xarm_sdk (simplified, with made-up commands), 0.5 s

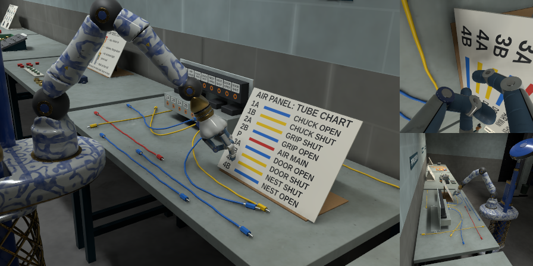R 499 -360 79, 38 -34 -86, 70 -50 51, 28, tips 0 28 102, 16 9 146, -17 9 146. Base. Camera -276 -1269 609, 55 76 -36, 81 -58 2
arm.set_servo_cartesian([499.5, -359.6, 78.7, 149.4, 2.4, 52.9])
arm.set_gripper_position(170)
arm.move_thumb(0.0, 28.4, 102.4)
arm.move_index(16.5, 9.0, 146.1)
arm.move_middle(-16.9, 9.4, 146.2)
base.move(0.0, 0.0, 0.0)

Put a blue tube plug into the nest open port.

arm.set_servo_cartesian([448.7, -486.7, 54.6, 143.0, 1.9, 32.6])
arm.set_gripper_position(172)
arm.move_thumb(0.0, 28.4, 102.1)
arm.move_index(16.8, 8.8, 146.2)
arm.move_middle(-17.0, 8.9, 145.6)
